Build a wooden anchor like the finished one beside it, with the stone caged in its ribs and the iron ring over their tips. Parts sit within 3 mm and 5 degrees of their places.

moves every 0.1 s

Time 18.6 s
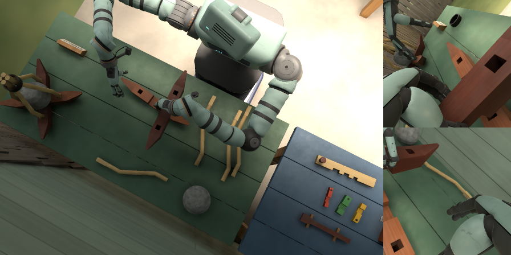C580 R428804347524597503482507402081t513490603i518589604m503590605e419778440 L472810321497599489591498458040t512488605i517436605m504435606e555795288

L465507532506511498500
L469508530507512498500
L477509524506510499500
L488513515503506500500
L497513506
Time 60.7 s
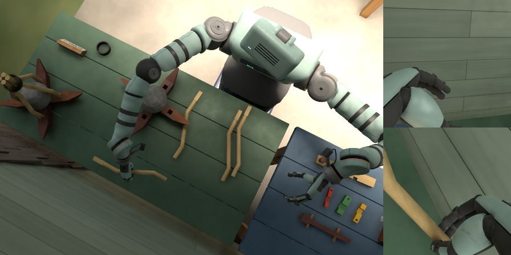C580 R434826257500600500495500400013t513525604i518551605m503552605e461761346 L576749244426566511526513596058t513496605i517425605m503425605e673765282

hold
hold
hold
hold
R501499502
hold
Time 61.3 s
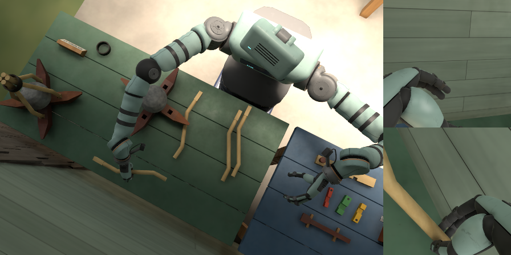C580 R434826257500600500495500400013t513525604i518551605m503552605e461762346 L576749244426566511526513596058t513496605i517425605m503425605e674765282

R501498502
hold
hold
B496500500
B484499499
B471498498
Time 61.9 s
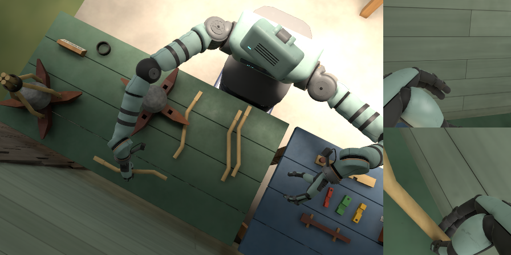C580 R434827258500600500495500400013t513525604i518551605m503552605e462761349 L576750244426566511526513596058t513496605i517425605m503425605e675765285

B465498498
B471498498
B485499499
hold
hold
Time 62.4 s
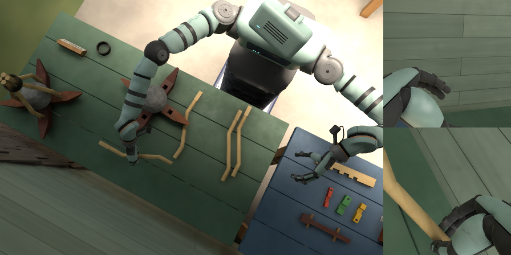C580 R440824274500600499494499400013t513525604i518551605m503552605e467763360 L582748260426566511527514595058t513496605i517425605m503425605e678766294

hold
hold
R503491508
hold
hold
